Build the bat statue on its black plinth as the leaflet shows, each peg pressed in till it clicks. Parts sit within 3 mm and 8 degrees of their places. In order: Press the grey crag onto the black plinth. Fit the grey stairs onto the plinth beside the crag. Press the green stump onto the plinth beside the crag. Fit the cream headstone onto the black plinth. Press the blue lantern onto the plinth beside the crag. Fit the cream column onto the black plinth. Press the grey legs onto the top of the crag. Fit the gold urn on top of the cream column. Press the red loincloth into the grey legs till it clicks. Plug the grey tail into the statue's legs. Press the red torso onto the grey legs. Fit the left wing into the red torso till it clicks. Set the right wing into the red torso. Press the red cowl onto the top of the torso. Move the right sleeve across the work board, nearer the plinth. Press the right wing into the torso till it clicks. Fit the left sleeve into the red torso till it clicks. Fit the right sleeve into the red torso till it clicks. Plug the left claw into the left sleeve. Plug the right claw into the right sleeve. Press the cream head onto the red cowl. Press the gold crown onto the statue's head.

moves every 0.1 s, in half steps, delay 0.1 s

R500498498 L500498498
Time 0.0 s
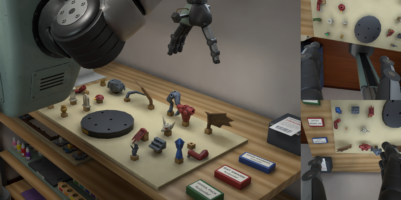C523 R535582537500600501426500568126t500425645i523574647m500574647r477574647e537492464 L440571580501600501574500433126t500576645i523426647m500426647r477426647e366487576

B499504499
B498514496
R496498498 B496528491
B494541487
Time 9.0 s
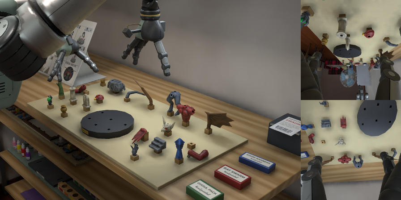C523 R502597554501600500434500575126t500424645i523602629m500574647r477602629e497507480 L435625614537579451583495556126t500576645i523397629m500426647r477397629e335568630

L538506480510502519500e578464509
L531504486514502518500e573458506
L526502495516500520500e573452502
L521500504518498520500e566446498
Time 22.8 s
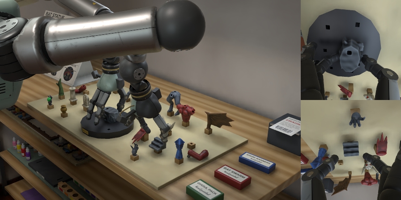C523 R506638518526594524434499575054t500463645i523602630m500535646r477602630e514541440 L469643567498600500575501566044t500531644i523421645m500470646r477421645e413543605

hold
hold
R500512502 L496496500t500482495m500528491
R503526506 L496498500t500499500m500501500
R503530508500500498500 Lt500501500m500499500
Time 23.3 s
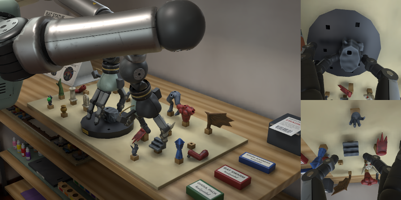C523 R506639518526594524434500575054t500463645i523602630m500535646r477602630e514542440 L469643567498600500575501566044t500532644i523421645m500470646r477421645e413543605

R503526508
R503520506 Lt500500499
R500514502 Lt500501500m500500499
R500506502 Lt500504500i500498499m500496500r500498499
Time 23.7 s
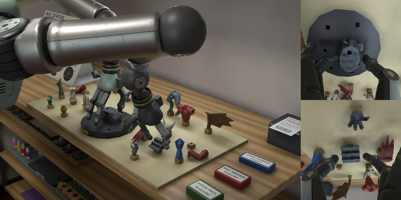C523 R508645520527593523434500575054t500463645i523602630m500535646r477602630e515545443 L469643568498600500575501566049t500534644i523421645m500467647r477421645e413543605

Lt500509500i500488493m500491500r500488493
R496498500 Lt500509500i500484490r500484490
Rt500502500i500501499m500498500r500501499 Lt500505500i500484490m500496500r500484490
Rt500505500m500495500 Li500488492r500488492
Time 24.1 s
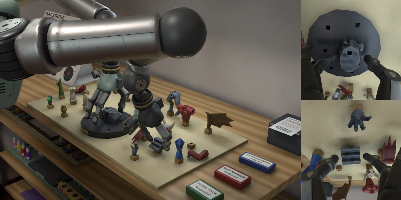C523 R508646520527593524434500575054t500463645i523602630m500535646r477602630e515546443 L469643568498600501575501566062t500540644i523412640m500461646r477412640e413543605

Li500492494r500492494
Rt500505500m500495500 Li500495495r500495495
Rt500505500m500495500 Li500496497r500496497
Rt500505500m500495500
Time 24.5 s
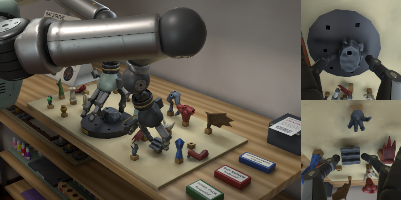C523 R508646520527593524434500575046t500467645i523601630m500530646r477601630e515546443 L469643568498600501575501566064t500542644i523400632m500460646r477400632e413543605

Rt500505500m500495500
Rt500502500m500501500
Rt500512497i500499500m500481494r500499500
Rt500525491i500497502m500463483r500497502
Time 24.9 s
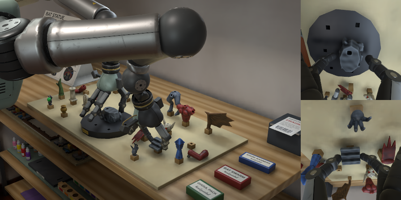C523 R508646520527593524434500575040t500470645i523601631m500528647r477601631e515546443 L469643568498600501575501566064t500542644i523397629m500460646r477397629e413543605

Rt500534485i500494505m500452472r500494505
Rt500533485i500495504m500453473r500495504
Rt500534485i500496503m500453473r500495503
Ri500496502r500495503
